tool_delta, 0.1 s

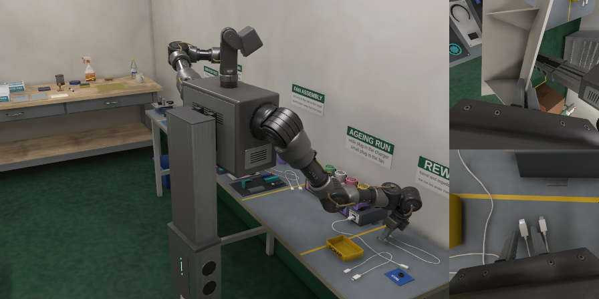R 647 954 1396, -23 94 26, 75 0 66, 28. L 6 585 1916, -3 87 -50, -6 -50 -86, 3. Base. Camera 1782, 0 38 92, 100 1 0

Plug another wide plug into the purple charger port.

R496499513500500500500 L500501499499500500498 B500500500
